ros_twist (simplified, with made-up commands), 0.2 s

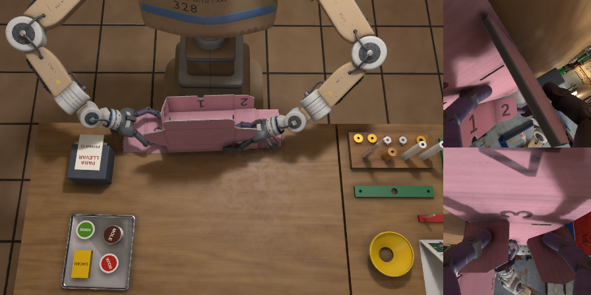R 389 -157 831, -4 80 -60, -100 -5 0, 62, tips 0 -39 146, 0 39 146. L 424 68 832, 12 -86 -49, 87 -14 46, 60, tips 0 39 146, 0 -38 147. Base. Camera 859 46 2103, -31 0 -95, -1 100 0

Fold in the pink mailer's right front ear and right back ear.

right_twist: {linear: {x: -0.004, y: 0.040, z: 0.000}, angular: {x: 0.00, y: -0.02, z: -0.09}}
right_gripper: {position: 0.062}
right_thumb: {thumb_x: 0.000, thumb_y: 0.000, thumb_z: 0.000}
right_index: {index_x: 0.000, index_y: 0.000, index_z: 0.000}
left_twist: {linear: {x: 0.000, y: 0.000, z: 0.000}, angular: {x: 0.00, y: 0.00, z: 0.00}}
left_gripper: {position: 0.079}
left_thumb: {thumb_x: 0.000, thumb_y: 0.000, thumb_z: 0.000}
left_index: {index_x: 0.000, index_y: 0.000, index_z: 0.000}
cmd_vel: {linear: {x: 0.000, y: 0.000}, angular: {z: 0.00}}
